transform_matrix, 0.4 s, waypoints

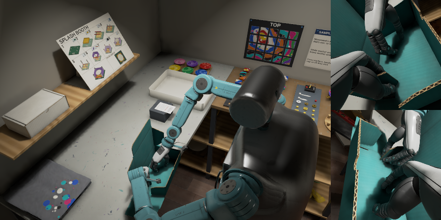R 473 -34 17, -1 -1 -100, 47 88 -1, 36, tips 15 19 124, 21 70 124, 4 71 124. L 487 82 17, -7 -1 -100, -55 84 3, 0, tips 17 -38 125, 21 -51 125, 4 -52 124. Base. Camera 0 692 1129, 39 -66 -64, -88 -47 -5
right matrix: -0.882 0.472 -0.010 0.473 0.472 0.882 -0.007 -0.034 0.005 -0.011 -1.000 0.017; gripper: 0.036; thumb: 0.015 0.019 0.124; index: 0.021 0.070 0.124; middle: 0.004 0.071 0.124
left matrix: -0.835 -0.546 -0.071 0.487 -0.547 0.837 -0.006 0.082 0.063 0.033 -0.997 0.017; gripper: 0.000; thumb: 0.017 -0.038 0.125; index: 0.021 -0.051 0.125; middle: 0.004 -0.052 0.124
base: 0.000 0.000 0.000

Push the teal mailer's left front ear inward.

right matrix: -0.882 0.471 -0.013 0.471 0.471 0.882 -0.007 -0.036 0.008 -0.012 -1.000 -0.001; gripper: 0.021; thumb: 0.016 0.027 0.123; index: 0.020 0.068 0.124; middle: 0.004 0.070 0.124
left matrix: -0.835 -0.544 -0.083 0.485 -0.546 0.838 0.001 0.085 0.069 0.046 -0.997 0.012; gripper: 0.001; thumb: 0.017 -0.037 0.125; index: 0.021 -0.052 0.125; middle: 0.004 -0.053 0.124
